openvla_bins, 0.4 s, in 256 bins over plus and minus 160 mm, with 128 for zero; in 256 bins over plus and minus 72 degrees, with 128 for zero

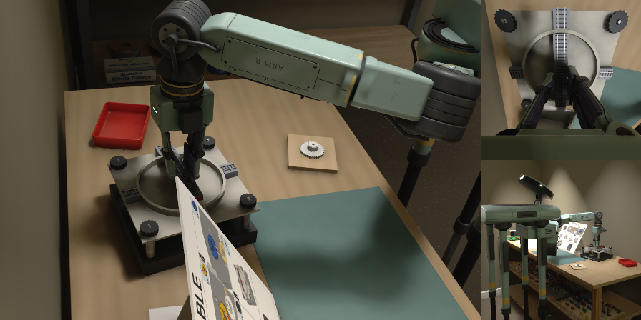R -97 10 895, -7 77 63, 90 -22 38, 21. Base. Camera 703, 7 -77 -63

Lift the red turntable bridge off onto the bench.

147 128 123 128 129 129 0 128 128 128
